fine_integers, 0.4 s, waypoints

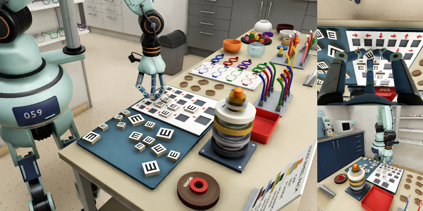R 250 361 57, 0 -1 -100, 18 98 -1, 21, tips 0 -20 146, 14 8 145, -16 9 146. Base. Camera 905 -59 485, -70 48 -52, 57 82 -2
25050,36094,5666,2886,31223,-194,2075,0,-2041,14600,1433,806,14525,-1591,899,14591,0,0,0

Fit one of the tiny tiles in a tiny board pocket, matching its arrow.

20846,43836,5102,10938,29419,-57,589,0,-1313,14326,793,428,14246,-792,249,14193,-10,-19,0
